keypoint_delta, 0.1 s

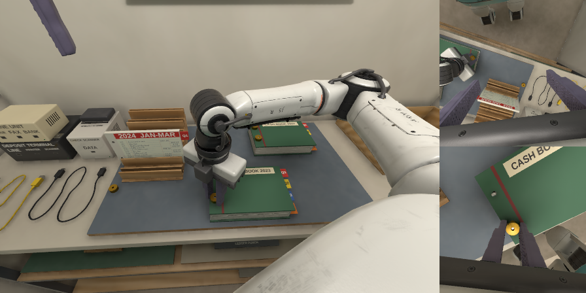R -13 411 240, 0 100 0, 83 0 -56, 24. L -203 35 145, 0 100 0, -87 0 -50, 128. Base. Head -30 43. Camera 493, 0 69 73, 100 0 0

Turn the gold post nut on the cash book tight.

R500501500495499510505499490 L500500500 E501500
